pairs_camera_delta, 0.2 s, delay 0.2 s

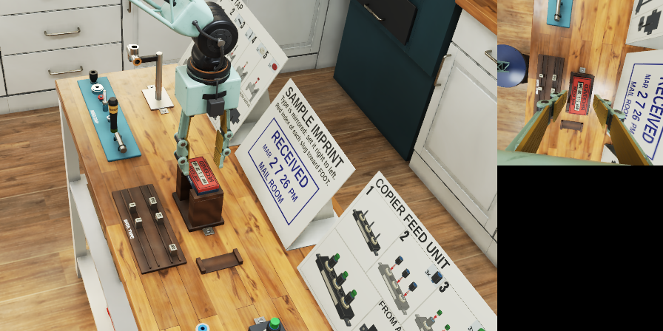R -107 -13 1524, -10 75 65, 91 -19 36, 70. Camera 1160, 10 -75 -65

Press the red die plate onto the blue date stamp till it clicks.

position x=+5 y=-44 z=-39 rotation rx=-0.1 ry=-0.1 rz=+0.1
